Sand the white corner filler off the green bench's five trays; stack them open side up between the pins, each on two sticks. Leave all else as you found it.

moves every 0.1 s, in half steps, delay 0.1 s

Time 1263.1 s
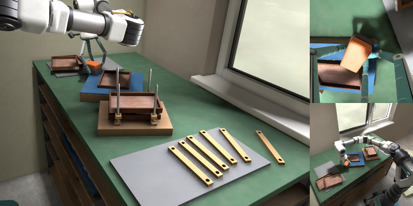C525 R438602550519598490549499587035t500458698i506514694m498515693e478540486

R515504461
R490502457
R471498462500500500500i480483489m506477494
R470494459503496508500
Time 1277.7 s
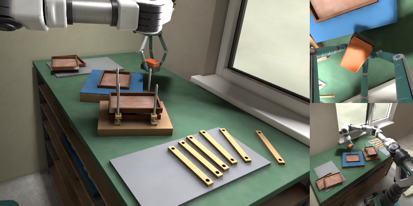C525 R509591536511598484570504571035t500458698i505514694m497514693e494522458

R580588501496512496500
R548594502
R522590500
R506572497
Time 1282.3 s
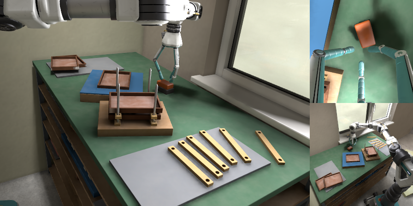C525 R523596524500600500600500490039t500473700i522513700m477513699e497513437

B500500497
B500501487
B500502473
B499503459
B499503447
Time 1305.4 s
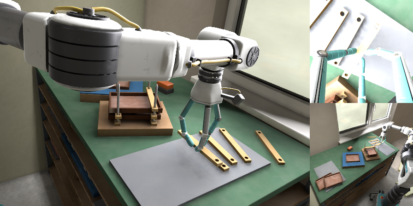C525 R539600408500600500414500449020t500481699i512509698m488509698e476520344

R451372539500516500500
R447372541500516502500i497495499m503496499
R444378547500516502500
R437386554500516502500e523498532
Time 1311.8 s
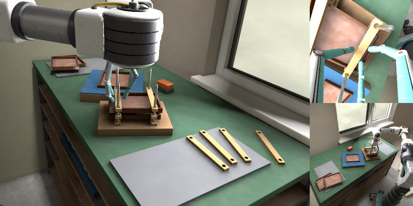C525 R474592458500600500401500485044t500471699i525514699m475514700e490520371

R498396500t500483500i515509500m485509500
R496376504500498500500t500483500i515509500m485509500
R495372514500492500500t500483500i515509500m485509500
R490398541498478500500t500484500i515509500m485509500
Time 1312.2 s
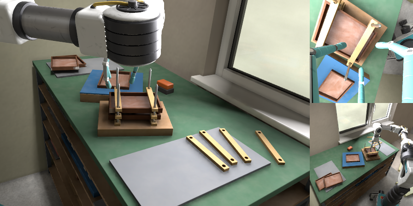C525 R474575459500600501401500484089t500448699i544525699m456525700e491519372

R488432567498466498500t500484500i515509500m485509500
R484466588498456498500t500484500i515509500m485508500
R484486594500452498500t500483500i515508500m485508500e515486595
R482494594500452500500t500483500i515508500m485508500e510482587
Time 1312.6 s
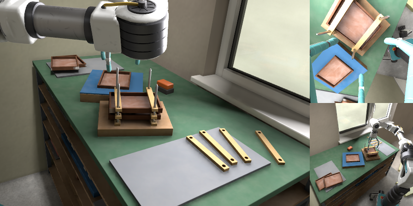C525 R473564469500600500406500466134t500426699i563537700m437537700e494519386

R484496594502452500500t500483500i515508500m485509500
R484498594502452500500t500488500i511506500m489506500
R485498596502452500500
R482498594502452500500i501501500m499501500
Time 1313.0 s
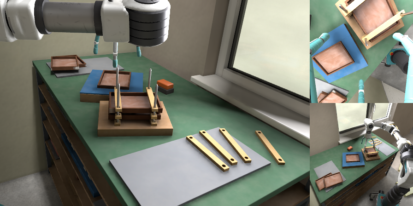C525 R471564485500600500419499441175t500406699i582547700m418547700e495517402

R482498594500452500500
R484504594500452498500
R484510590502452498500
R483522584502450500500
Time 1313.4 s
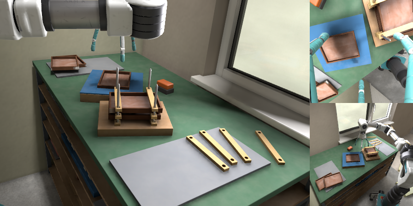C525 R469565501500600499438499421175t500405699i582547700m418547700e494516418

R485530580502450500500
R487544574502452500500
R488554571502452500500
R488562567502452500500
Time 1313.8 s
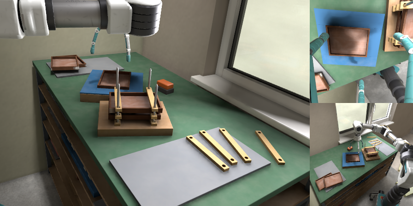C525 R467570514500600499462499407175t500405699i582547700m418547700e491518431

R488564565502452500500
R489562561502454498500
R489558557502458498500
R490546545502466498500
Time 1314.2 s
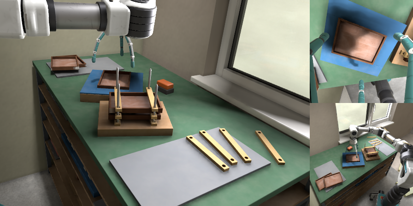C525 R465581525500600499489499401175t500405699i582547700m418547700e488522440

R491534533502474500500
R496520518
hold
hold
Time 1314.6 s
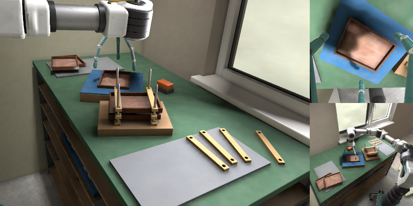C525 R464587531500600500503500400175t500405699i582547700m418547700e486524445

hold
hold
R498516496502500500500
R497536494504500500500
R497560492504500500500
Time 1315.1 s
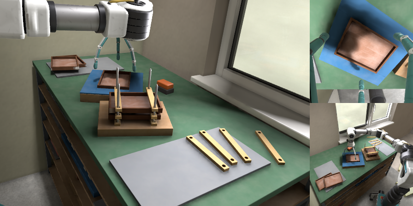C525 R464589531500600501503501400175t500405699i582547700m418547700e486525445

R497570494504500500500
R496564496504500500500
R498550498
R498528500
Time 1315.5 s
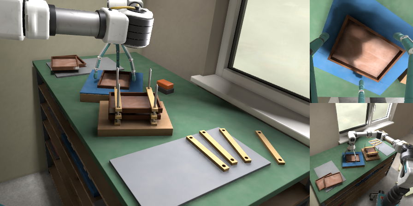C525 R464600531500600503503503400175t500405699i582547700m418547700e486529442

hold
hold
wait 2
Rt500506500i496498500m504498500
Rt500511500i491495500m509495500
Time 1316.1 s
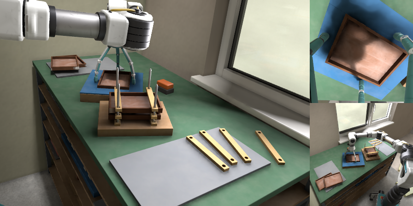C525 R464602531500600503503503400175t500405699i582547700m418547700e486531442

Rt500512500i490494500m509495500
Rt500512500i491495500m509495500
Rt500512500i491495500m508495500
Rt500511500i501501500m498501500
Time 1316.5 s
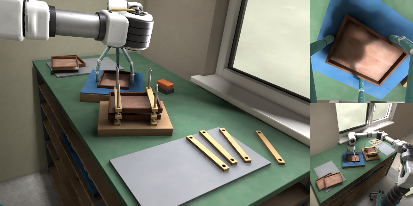C525 R464602531500600503503503400150t500420700i571541700m428542700e486531442

Rt500503501i493497502m506497502
Rt500508502i485492503m515493503
Rt500513502i477487503m521489503
Rt500514502i479489503m519491503
Ri480491502
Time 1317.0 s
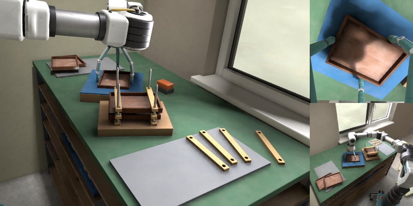C525 R464602531500600503503503400145t500423700i569538700m429539700e486531442

Ri480492502
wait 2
R498478496
R499456494500502500500e502478498
R503426484500514500500i479493502m519493502
R507406471498528500500
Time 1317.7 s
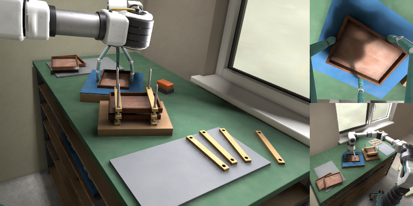C525 R464600531500600504503504400143t500425700i569536700m429538701e487530442

R513394463498540500500t500509501i478493502m521494502
R515390461498546500500m523493502
R516390456498548500500
R516390454498550500500t500508501i479494502m523494503
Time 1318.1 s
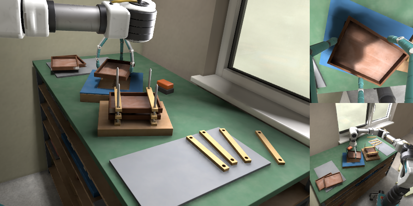C525 R467585526500600503484503401141t500428701i568538700m429539700e488523438

R518400450498550500500
R521412444498550500500
R526434429498550500500t500507500
R533454417498550500500i478494502m523494502
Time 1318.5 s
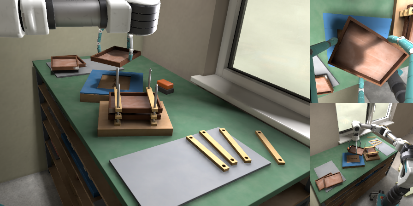C525 R470568518501600502457502410142t500429701i569539700m429540700e490517432

R540474404498550500500
R543486398498550500500t500506501m523494503
R543492396498550500500i478494503m522494503
R543496394498550502500t500505501
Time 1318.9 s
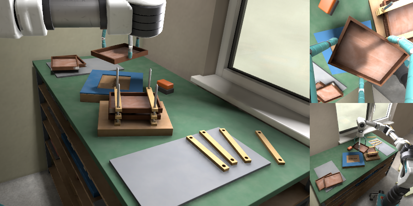C525 R477563503501600501433502426142t500429700i569540700m430541700e494516419

R543496394498550502500i477495503m523494503
R544496392498550502500i476494503m524494503
R542496392498550500500t500504500i476494502
R543498394498548500500i477495502m523494503
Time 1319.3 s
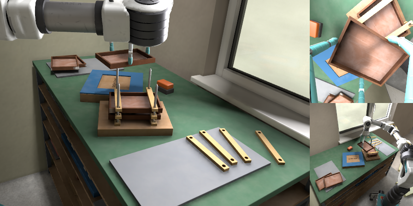C525 R484563486501600501415501448142t500429701i569540700m430541700e495517401

R541498398498548500500
R540496406500544500500m523495503
R531496423500536500500t501503501
R521496442498526500500
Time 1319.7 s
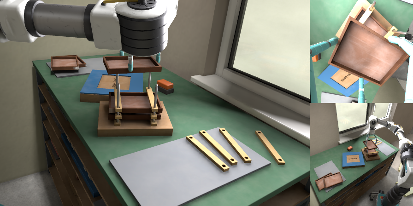C525 R492563469501600500404501473142t500429700i569540700m430541700e494518384

R511496467498516500500i477495502
Ri477496502
hold
hold
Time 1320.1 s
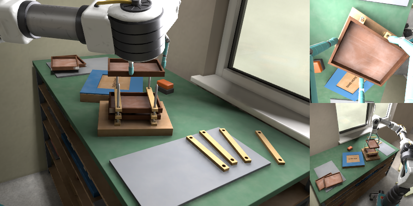C525 R495563461500600500401500485142t500429701i569541700m430542700e492518377

hold
R502512498498498502500t501502500i477495502
R506530499498498504500t501502500
R506546499t501502500
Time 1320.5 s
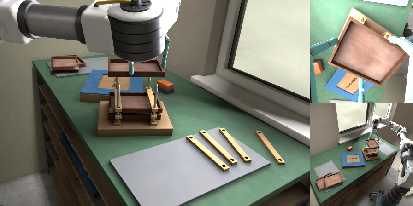C525 R495564461500600499401500485142t500429701i569541700m429542700e492518377

R504554500498500504500t501503500
R500566498500500502500t501503500
R498580498
R496584498t501502500
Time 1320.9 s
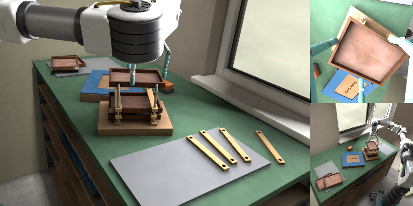C525 R496574461498600498401498485142t500429701i569541700m429542700e492519376

R496578498t501502500
R496562498t501502500
R498542498t501503501
R498522498t501503501
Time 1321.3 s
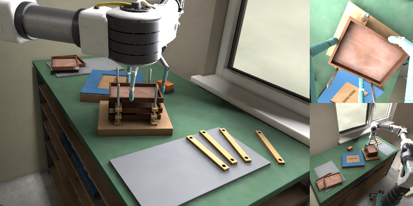C525 R496587461498600499401498484142t500429700i569541700m429542700e491520374

Rt501503501
Rt501502500m524494503
Rt501502500
Rt501502500
Rt501502500
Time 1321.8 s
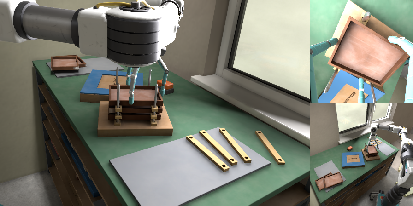C525 R496588461498600499401497485142t500429701i569541700m429542700e491520373

R498496498t501503500
Rt501503500
Rt501502500
Rt501502500
Rt501502501
Rt501502501
Rt501502500
Rt501503500
Rt501502500i484497502m517496502
Rt500500501i495499501m505499501
Rt500499500i501500500m499500500
Rt500498500i501501500m499501500
Rt500498500i501501500m499501500
Rt500497500i502502500m498502500
Rt500491500i505503500m495503500
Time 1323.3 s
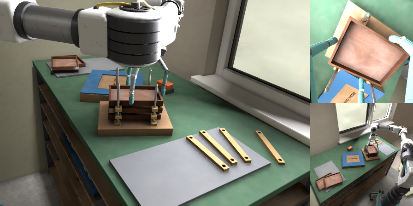C525 R496588461498600499401498484148t500427701i571542700m427543700e491520373

Rt500488499i505503500m495503500
Rt500490499i502501500m498501500
Ri500499500m501499500
Rm503498500
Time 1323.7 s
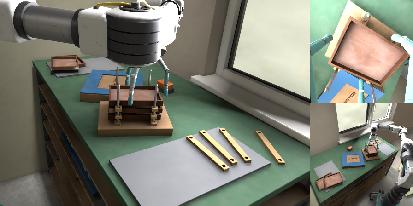C525 R496588461498600499401498484163t500414700i576544700m423545700e491520373

Rt500499500
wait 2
R496480500t500496500i504502500m496502500
R496458500t500493500i506503500m493503500
R496422500i505503500
R494396503
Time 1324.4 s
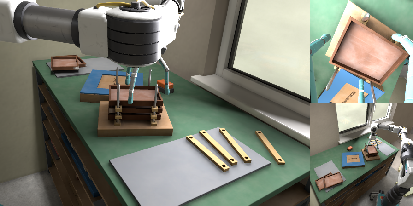C525 R496586461498600499401498484171t500408700i580546700m421546700e491520373

R480384518500492500500
R461390540500484500500
R436422570500472500500
R418458592500464498500
